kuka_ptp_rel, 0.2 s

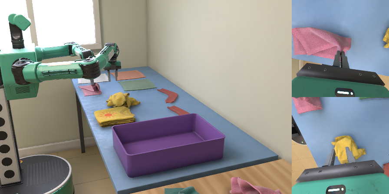R joints 96 31 -87 93 95 -96 -27, 614 -125 154, 0 0 -100, 100 -1 0, 35. L joints 87 31 -86 116 82 -93 88, 506 72 84, 12 0 -99, 6 -100 1, 3. Torso joints 529. Base. Camera 187 -2063 740, 30 89 -34, 94 -33 -2

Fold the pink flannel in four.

L: PTP_REL {A1 -0.58, A2 0.16, A3 -1.15, A4 3.90, A5 -3.79, A6 0.21, A7 4.10}
L: GRIP(0.0)
